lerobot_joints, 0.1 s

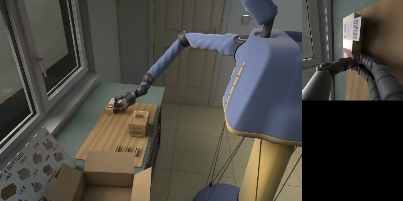R joints 79 51 -115 101 -9 -45 -68, 918 -319 57, 79 0 -62, -62 0 -79, 0, tips 0 -11 176, 15 8 177, -15 4 176. Torso joints 739. Base. Camera 396 1185 1060, 14 -84 -52, -99 -17 1
{"j1.pos": 78.8, "j2.pos": 51.2, "j3.pos": -115.1, "j4.pos": 101.0, "j5.pos": -9.2, "j6.pos": -45.2, "j7.pos": -68.3, "grip.pos": 0, "thumb_x.pos": 0.0, "thumb_y.pos": -10.6, "thumb_z.pos": 175.8, "index_x.pos": 15.2, "index_y.pos": 7.6, "index_z.pos": 176.7, "middle_x.pos": -15.2, "middle_y.pos": 3.8, "middle_z.pos": 176.5, "t1.pos": 739.1, "forward.pos": 0.0, "left.pos": 0.0, "turn_left.pos": 0.0}

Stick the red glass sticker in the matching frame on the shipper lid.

{"j1.pos": 79.6, "j2.pos": 51.5, "j3.pos": -114.0, "j4.pos": 101.3, "j5.pos": -11.7, "j6.pos": -44.8, "j7.pos": -67.3, "grip.pos": 0, "thumb_x.pos": 0.0, "thumb_y.pos": 1.6, "thumb_z.pos": 170.1, "index_x.pos": 15.2, "index_y.pos": 0.3, "index_z.pos": 173.3, "middle_x.pos": -15.2, "middle_y.pos": -1.9, "middle_z.pos": 173.8, "t1.pos": 739.0, "forward.pos": 0.0, "left.pos": 0.0, "turn_left.pos": 0.0}
